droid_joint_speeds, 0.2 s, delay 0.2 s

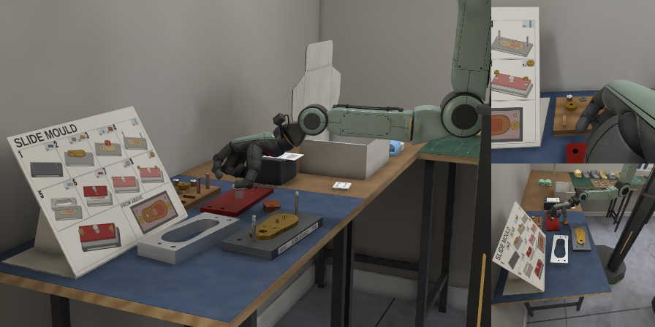R joints -48 -4 96 3 -36 42, 410 444 82, -6 61 -79, 96 26 12, 32, tips 22 21 133, 22 90 132, 8 53 89, -13 48 80. Torso joints 779. Base. Camera -1077 1223 545, 85 -47 -24, -49 -87 0

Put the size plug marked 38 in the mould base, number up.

[0.05, 0.37, -0.31, -0.92, -0.25, 0.63, 0.84, 0.000, 0.007, 0.002, 0.000, 0.000, 0.000, 0.000, 0.000, 0.000, 0.000, 0.000, 0.000, 0.000, 0.000, 0.000, 0.00]
